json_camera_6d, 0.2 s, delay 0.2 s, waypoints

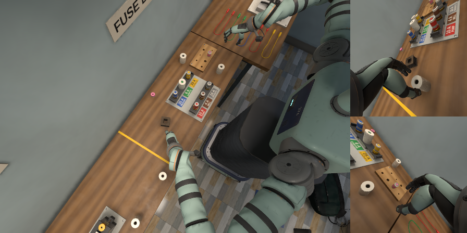R 292 -387 868, -2 30 95, -93 -36 9, 47, tips 12 10 105, 18 69 106, 3 69 106. L -13 116 784, -2 30 96, 38 88 -27, 47, tips 13 -10 105, 17 -69 106, 4 -69 105. Base. Camera 860, 2 -30 -95
{"right": {"position": [0.292, -0.387, 0.868], "rotation": [-0.369, 0.884, -0.286, -0.929, -0.358, 0.093], "gripper": 0.047, "thumb": [0.012, 0.010, 0.105], "index": [0.018, 0.069, 0.106], "middle": [0.003, 0.069, 0.106]}, "left": {"position": [-0.013, 0.116, 0.784], "rotation": [0.923, -0.360, 0.132, 0.383, 0.885, -0.265], "gripper": 0.047, "thumb": [0.013, -0.010, 0.105], "index": [0.017, -0.069, 0.106], "middle": [0.004, -0.069, 0.105]}, "base": [0.000, 0.000, 0.000]}

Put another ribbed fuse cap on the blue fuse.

{"right": {"position": [0.293, -0.387, 0.868], "rotation": [-0.369, 0.884, -0.286, -0.929, -0.358, 0.093], "gripper": 0.047, "thumb": [0.012, 0.010, 0.105], "index": [0.018, 0.069, 0.106], "middle": [0.003, 0.069, 0.106]}, "left": {"position": [-0.013, 0.118, 0.788], "rotation": [0.924, -0.359, 0.133, 0.382, 0.885, -0.265], "gripper": 0.047, "thumb": [0.013, -0.010, 0.105], "index": [0.018, -0.069, 0.106], "middle": [0.004, -0.070, 0.105]}, "base": [0.000, 0.000, 0.000]}
